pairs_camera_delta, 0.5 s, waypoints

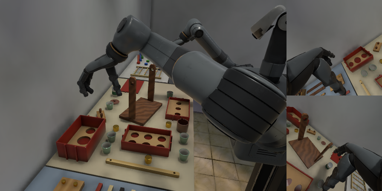R 158 -198 1192, -4 89 46, -98 -12 15, 96, tips 17 -13 122, 29 106 124, 6 107 125, -18 107 121. L -137 -17 675, -4 89 46, 98 12 -14, 87, tips 17 13 122, 29 -106 124, 6 -77 119, -16 -85 121. Base. Camera 636, 4 -89 -46

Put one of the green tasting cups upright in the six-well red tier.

R: position x=+0 y=+0 z=+0 | L: position x=+0 y=+0 z=+0 grip=-17 thumb thumb_x=+0 thumb_y=+0 thumb_z=+0 index index_x=+0 index_y=+1 index_z=+0 middle middle_x=+0 middle_y=+32 middle_z=-44 ring ring_x=+3 ring_y=+46 ring_z=-52
